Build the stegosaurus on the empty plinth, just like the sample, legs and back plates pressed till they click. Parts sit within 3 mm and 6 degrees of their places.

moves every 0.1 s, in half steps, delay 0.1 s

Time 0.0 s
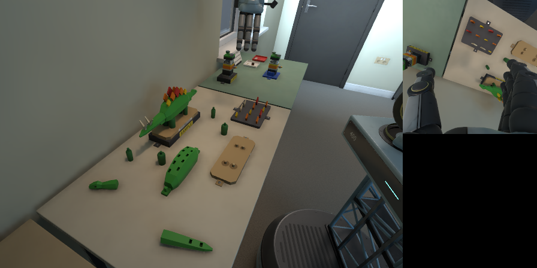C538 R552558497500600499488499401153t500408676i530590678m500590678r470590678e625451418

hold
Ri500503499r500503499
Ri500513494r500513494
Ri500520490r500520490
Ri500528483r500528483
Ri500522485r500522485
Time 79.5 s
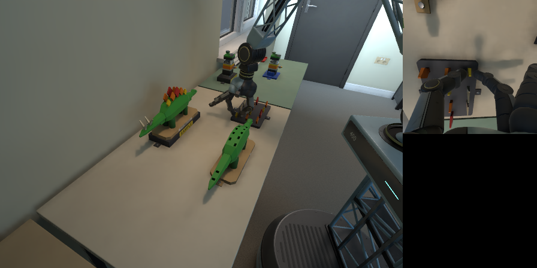C538 R548631466493600503412492547014t500481676i530624658m500517678r470623658e592463418

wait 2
Rt500504500m500496500
hold
Rt500504500m500495500
Rt500504500m500495500
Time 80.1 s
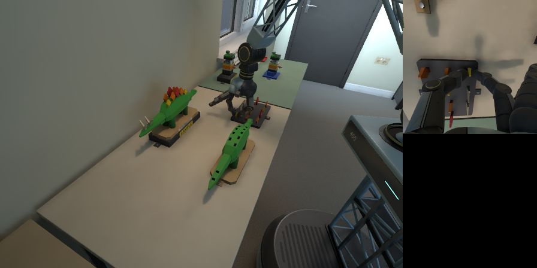C538 R548631466493600503412492547007t500484676i530624658m500514678r470623658e592463418

Rt500504500m500495500
Rt500503499m500495498
Rt500518491i500498502m500472484r500498501
Rt500531481i500494505m500454466r500495504
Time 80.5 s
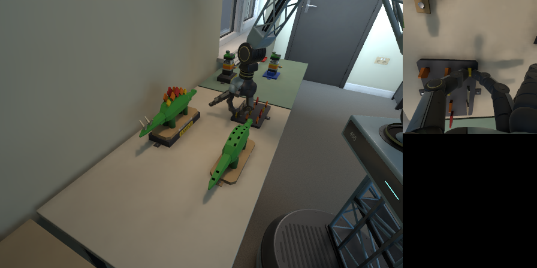C538 R548630466493600503412492547002t500486676i530624658m500511678r470623658e592463417

Rt500538475i500490508m500447456r500492507
Rt500536476m500448458r500493505
Ri500492506m500447458r500494504
Rt500535477i500492505r500495503
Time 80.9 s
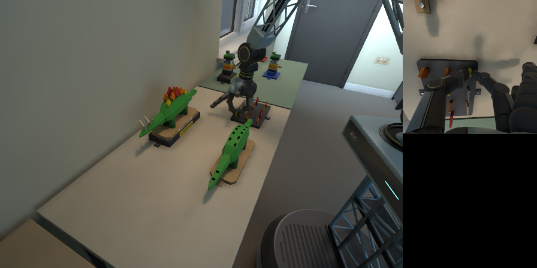C538 R548631466493600503412492547000t500488674i530615665m500510677r470613667e592463418

Ri500492505r500492505
Ri500492505r500492505
Ri500492505r500492504
R500498500i500492505r500495503
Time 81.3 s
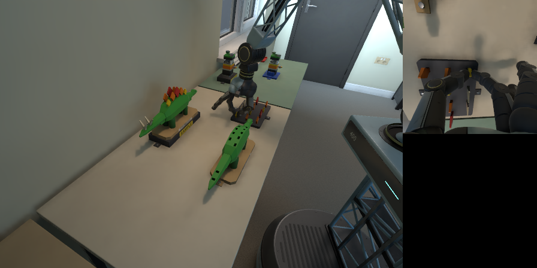C538 R548631466493600503412492547000t500488674i530606671m500510677r470604672e592463418

R500490500i500494503r500496502
R500478500r500495502
R501466493r500497501
R501456484i500498501r500497501
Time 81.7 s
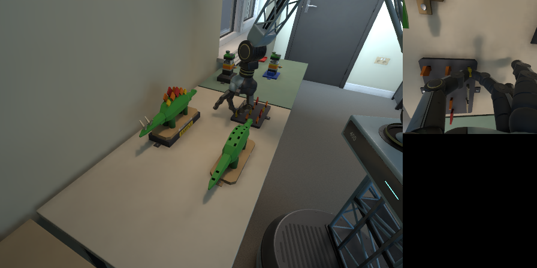C538 R548628466493600503412492547000t500488674i530598675m500510677r470598675e593462416

R497450470i500497501r500497501
R494452454
R486450433499500501500
R475446415500500503500
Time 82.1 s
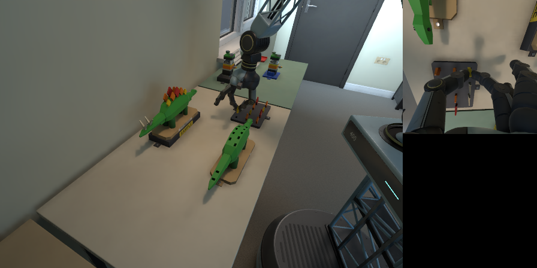C538 R547618458492600503412492546000t500488674i530595676m500510677r470595676e597456408

R469440401
R465440394501500501500
R474442389
R493446387
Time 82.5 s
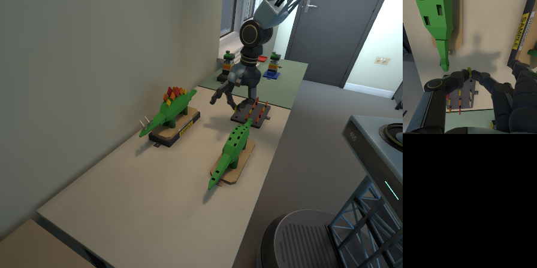C538 R540606438491599504412490547000t500488674i530595676m500510677r470594676e603448392

R511456393499500501500
R527470403
R534490419499500501500
R530506438
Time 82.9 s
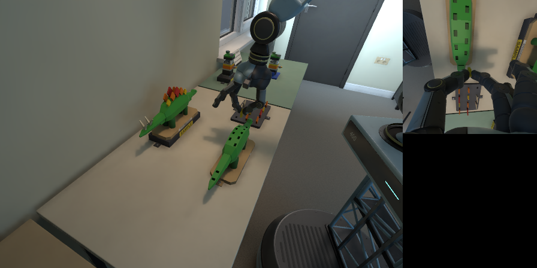C538 R544597416490599505412489547000t500488674i530595676m500510677r470594676e614441378

R518518465
R508520486
R503516497
R500506500500500500500
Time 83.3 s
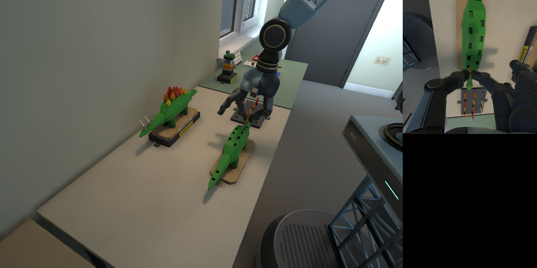C538 R547601409489599504412489547000t500488674i530595676m500510677r470594676e617440375

hold
hold
hold
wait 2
R500506500
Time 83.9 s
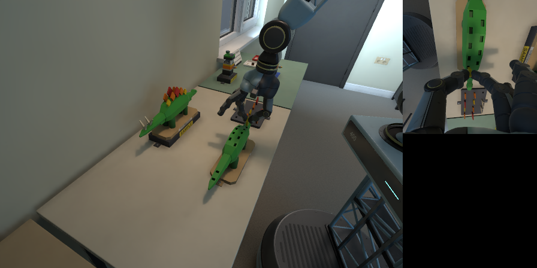C538 R547601410489599505412488547000t500488674i530595676m500510677r470594676e617440375

R500510500503500500500
R500514500
R500514500
R500520500
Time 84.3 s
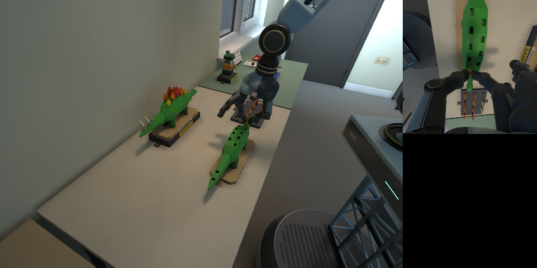C538 R547603409490599506412488546000t500488674i530595676m500510677r470594676e615441375

R500526500
R500526500
R500522500
R500522500
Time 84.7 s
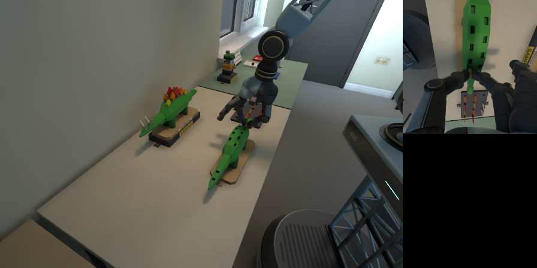C538 R547607409489599506412488546000t500489673i530595676m500510676r470594676e611442376

R500520500
R500512500
R500506500
R500506500
hold
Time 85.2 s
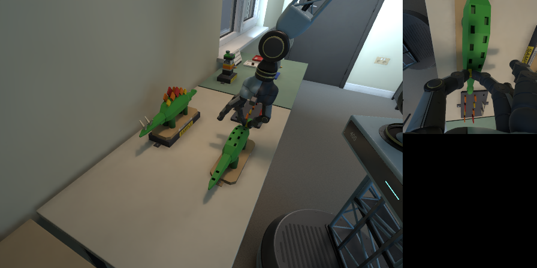C538 R547606409489599506412488546000t500489673i530595676m500510676r470594676e612442376

hold
R500504500t500519491m500469483
Rt500501500m500499500
R500502500t500499500m500500501
Rm500500499
R501502499t500500499m500499499
R503498500t500499499m500500499
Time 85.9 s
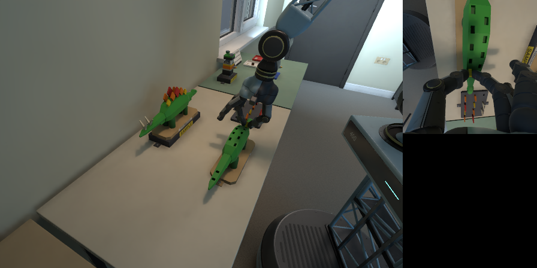C538 R547606409489599506412488546003t500487674i530595676m500512678r470594676e612442376

R503488500
R502476504
R508472524499500499500t500499500
R515476549
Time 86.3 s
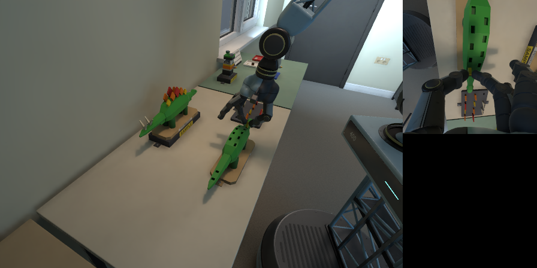C538 R548604410489599506412488546005t500486673i530595676m500513677r470594676e614441376

R520496581498500496500t500498501i500512494m500502500r500513494
R527518601497500494500t500497502i500519489m500503501r500517491
R529534614495500493500t500497502i500520488r500517490
R532536619497500494500t500497502i500516489m500503501r500516489
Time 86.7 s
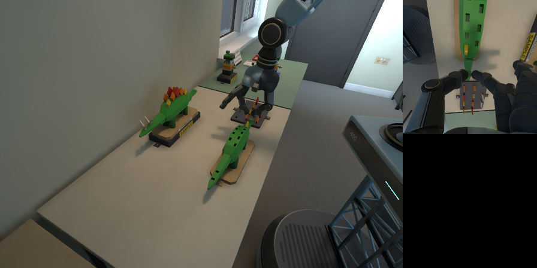C538 R552603424492600504412491547007t500484674i530605671m500514677r470604672e614442381

R533536618497500494500i500512491r500514489
R533538618498500493500i500508493r500510492
R532540619498500493500r500506495
R530542615498500496500
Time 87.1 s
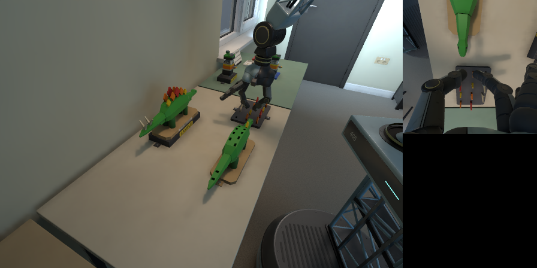C538 R558610449496600501412496547012t500482676i530622659m500517678r470621660e606448397

R528546599500500497500
R524554580500500497500i500501499
R513560548
R505560521501500499500
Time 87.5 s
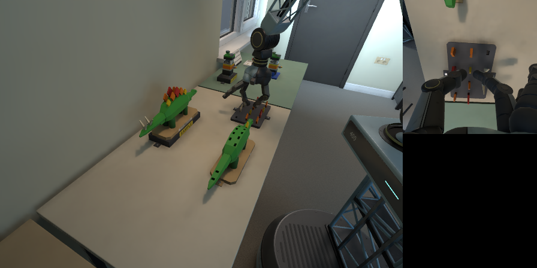C538 R564620470499600499411500546012t500481676i530624657m500517678r470625657e601457414

R500544503
R499528499
hold
R501504499
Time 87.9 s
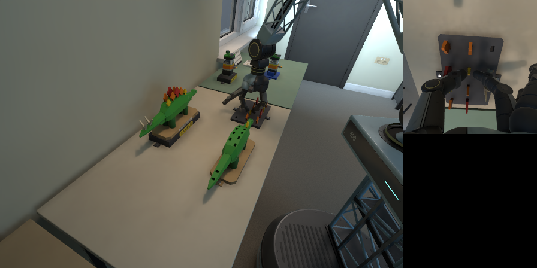C538 R565630473500600499411501546012t500481676i530624657m500517678r470625657e596463421

hold
hold
hold
hold
hold
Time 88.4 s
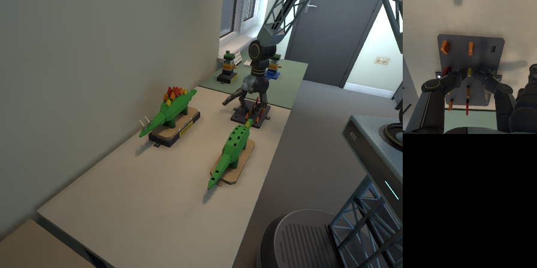C538 R565630472500600499411500546012t500481676i530624657m500517678r470625657e596463421

R499500499t500503500m500497500
R497502500500502500500t500505500m500496500
Rm500495500
R500500500t500505500m500495500
Rt500505500m500495500
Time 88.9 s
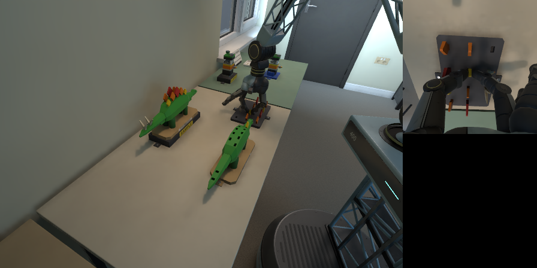C538 R564631472500600499412500547006t500485676i530624657m500514678r470625657e596463421

Rt500507497i500499501m500489495r500499501
Rt500522488i500496504m500467480r500495504
R500498500t500534478i500493506m500450462r500493506
R500490500t500537475i500492506m500447457r500493506
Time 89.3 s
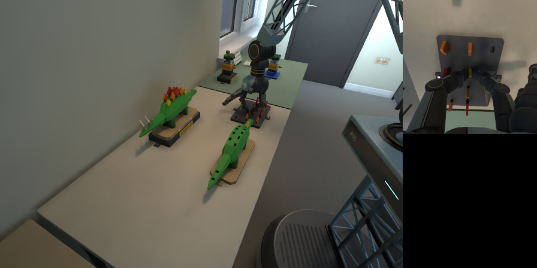C538 R565631472500600499412500547000t500488676i530624658m500511678r470623658e596463421

R499476499t500537475i500492506m500446457r500492506
R497454492t500536476i500492506r500492506
R494436480i500492505r500492506
R484428461500500503500i500492505r500492505
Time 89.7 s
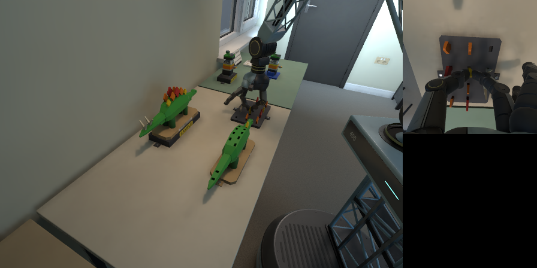C538 R564626472500600499412500547000t500489674i530614665m500511677r470614666e598460418

R472432442i500492505r500493505
R460440422500500503500i500492505
R448448411503500503500i500492505r500496502
R441458405503498503500i500491504r500501499
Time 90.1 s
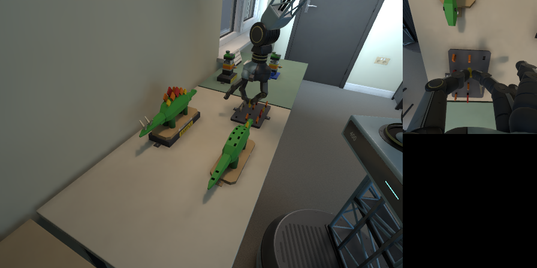C538 R559612461498600500412498547000t500489674i530604671m500511677r470606671e603451404

R435464402500498503500
R431470404500500503500i500495502r500498501
R430474402502500504500
R429476399502498504500
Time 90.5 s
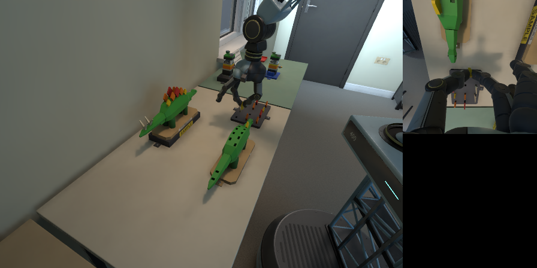C538 R546604441496600502412495547000t500489674i530595675m500511677r470606671e605447390

R437476398502498504500
R446476393500500506500r500498501
R460476387500500506500
R478478382
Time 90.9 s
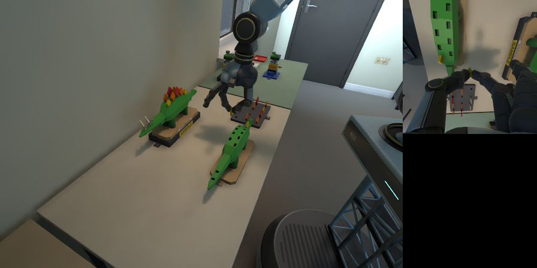C538 R533599419493600504412492546000t500489674i530594676m500511677r470602674e606444380

R492480381502498504500
R507488389r500498501
R515496402500500503500
R515510424
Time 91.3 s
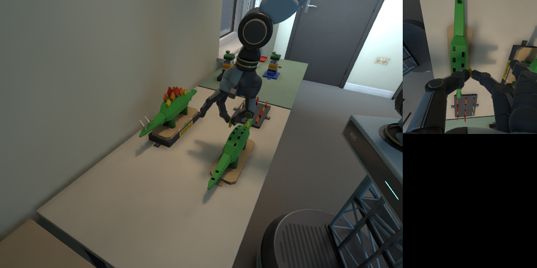C538 R530595395490599505412489545000t500489674i530594676m500511677r470601674e612441370

R515522446499500501500
R507524471
R504520490
R500512500
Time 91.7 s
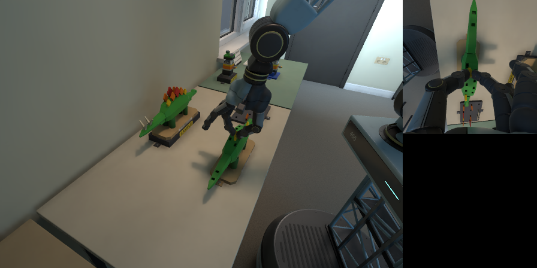C538 R533598383489599505412488545000t500489674i530594676m500511677r470599675e613441366

hold
R500500500
hold
hold
hold
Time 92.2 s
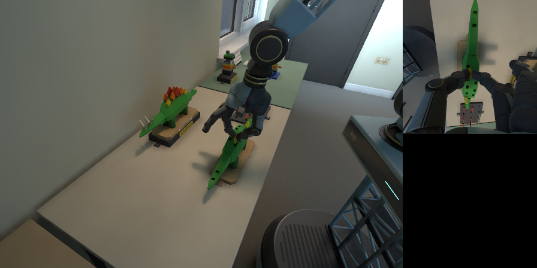C538 R533600383489599505412488545000t500489674i530594676m500511677r470599675e612441366

hold
R501504499501502501500
R501510499503504500500
R501514499
R499514499
R500520500
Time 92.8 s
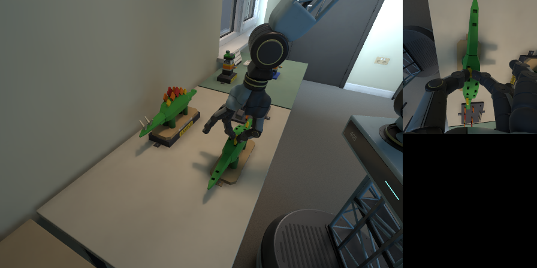C538 R533602383489599506412488547000t500489674i530594676m500511677r470599675e610442366

R500526500
R500526500
R500520500
R501520501
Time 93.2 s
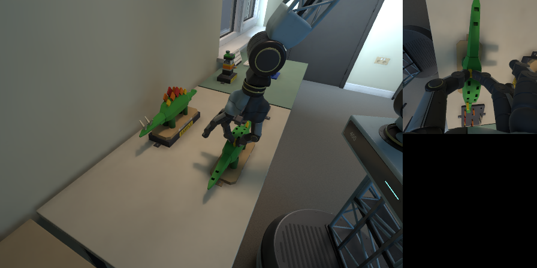C538 R533605383489599506413488547000t500489674i530594676m500511677r470599675e607443366

hold
R500512500
R500506500
R500504500
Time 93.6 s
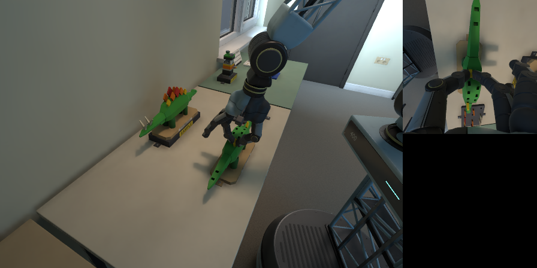C538 R533605383489599506413487547000t500490674i530594676m500511677r470599675e607443366

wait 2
R500504500t500519490m500468483
R500502500t500501500m500499500
Rt500499500m500500501
R501500499
R503500500t500500499m500499499
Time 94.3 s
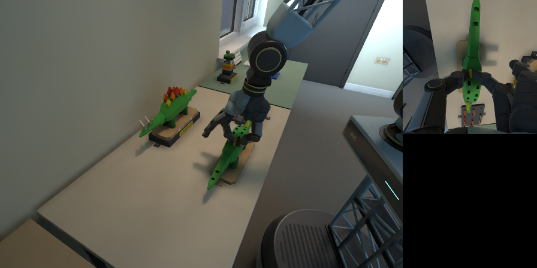C538 R533605383489599506413487547003t500488675i530594676m500513678r470599675e607443366

R504496498t500499500m500499499
R503488500t500498499m500501498
R501476501t500498500
R503460514
